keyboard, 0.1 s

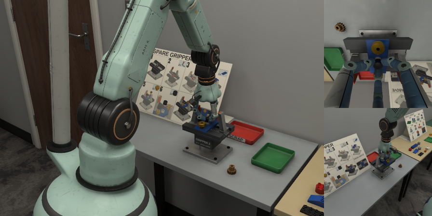R 149 641 1202, 8 99 9, -36 -5 93, 14, tips 0 -16 145, 14 8 146, -12 7 145. Base. Camera 1562, -1 44 90, 100 3 0

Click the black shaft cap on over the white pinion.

> z7
